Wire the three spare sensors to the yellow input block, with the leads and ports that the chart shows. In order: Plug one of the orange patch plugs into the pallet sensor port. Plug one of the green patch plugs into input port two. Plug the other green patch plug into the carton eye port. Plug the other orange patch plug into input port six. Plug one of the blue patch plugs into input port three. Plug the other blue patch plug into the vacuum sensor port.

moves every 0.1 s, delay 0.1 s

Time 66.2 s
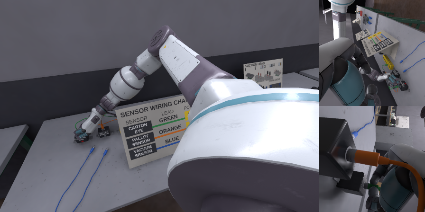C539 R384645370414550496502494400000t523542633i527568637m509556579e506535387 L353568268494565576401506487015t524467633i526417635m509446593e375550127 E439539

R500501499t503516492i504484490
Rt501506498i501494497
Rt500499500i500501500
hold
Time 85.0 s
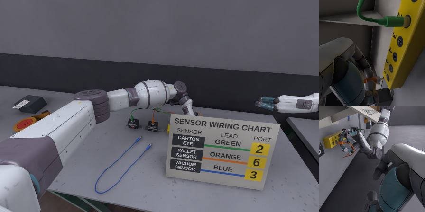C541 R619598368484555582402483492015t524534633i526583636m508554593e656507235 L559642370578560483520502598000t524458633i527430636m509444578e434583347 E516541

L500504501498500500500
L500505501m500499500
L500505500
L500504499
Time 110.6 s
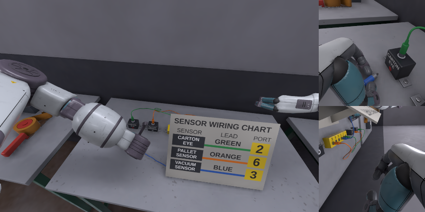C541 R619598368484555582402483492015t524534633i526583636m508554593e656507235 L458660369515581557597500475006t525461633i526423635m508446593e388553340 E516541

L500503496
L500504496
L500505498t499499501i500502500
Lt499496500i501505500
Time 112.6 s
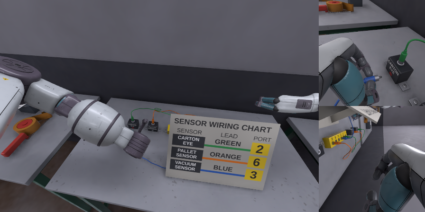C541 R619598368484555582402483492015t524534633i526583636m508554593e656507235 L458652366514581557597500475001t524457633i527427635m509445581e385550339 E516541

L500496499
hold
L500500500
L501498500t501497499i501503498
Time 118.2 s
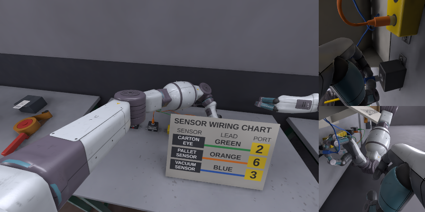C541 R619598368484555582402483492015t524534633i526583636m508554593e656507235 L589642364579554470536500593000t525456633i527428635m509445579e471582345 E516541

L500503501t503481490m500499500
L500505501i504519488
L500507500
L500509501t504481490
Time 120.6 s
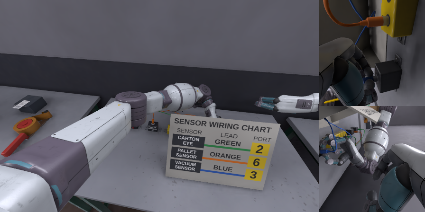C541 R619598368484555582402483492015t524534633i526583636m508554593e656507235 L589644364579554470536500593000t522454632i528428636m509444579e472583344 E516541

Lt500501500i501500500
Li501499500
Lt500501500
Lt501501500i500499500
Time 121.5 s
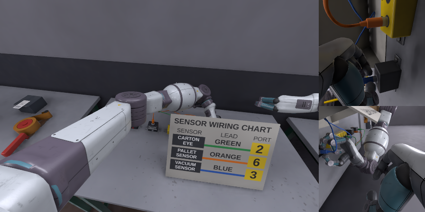C541 R619598368484555582402483492015t524534633i526583636m508554593e656507235 L589645364579554470536500593009t523462633i526419635m509446585e472583344 E516541

L496494501t501504500i500498500
L490488503m500500504
L484481507
L480475508
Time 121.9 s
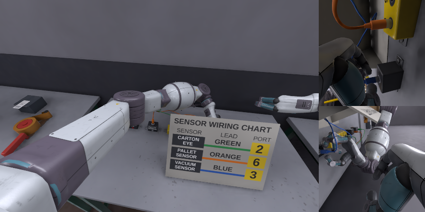C541 R619598368484555582402483492015t524534633i526583636m508554593e656507235 L587642365579554470536500593013t524465633i526418635m509446592e469582345 E516541

L477465510
L477458510500500500500
L484453510500499500500
L491455507500498500500e483475509
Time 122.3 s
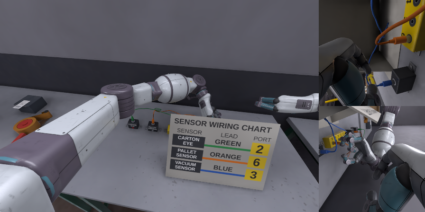C541 R619598368484555582402483492015t524534633i526583636m508554593e656507235 L579629369579554471535499594014t524466633i526417635m509446592e458576349 E516541

L497463506500498501500e490478507
L499474506501498502500
L501487504
L501494502
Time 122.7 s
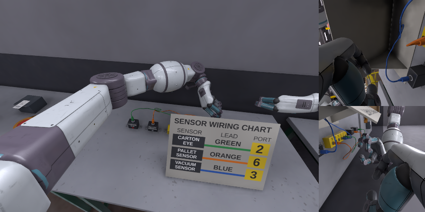C541 R619598368484555582402483492015t524534633i526583636m508554593e656507235 L576613372579556474532499595014t524466633i526417635m509446592e453566352 E516541

L500500500
hold
hold
hold
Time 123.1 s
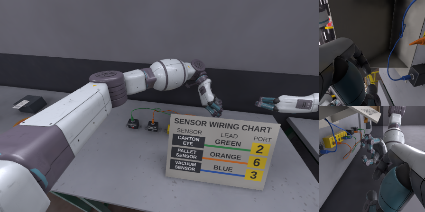C541 R619598368484555582402483492015t524534633i526583636m508554593e656507235 L576612372579556474532499595014t524466633i526417635m509446592e453566352 E516541

hold
hold
hold
hold
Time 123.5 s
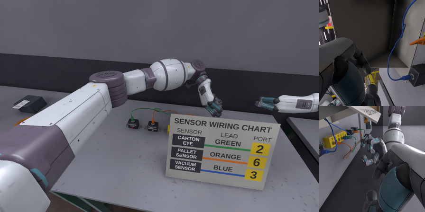C541 R619598368484555582402483492015t524534633i526583636m508554593e656507235 L576612372579556474532499595014t524466633i526417635m509446592e453566352 E516541

hold
hold
hold
hold
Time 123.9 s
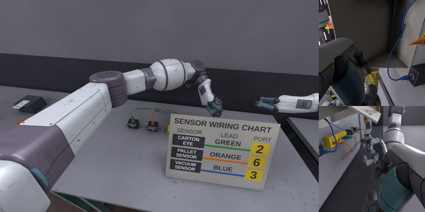C541 R619598368484555582402483492015t524534633i526583636m508554593e656507235 L576612372579556474532499595014t524466633i526417635m509446592e453566352 E516541

done
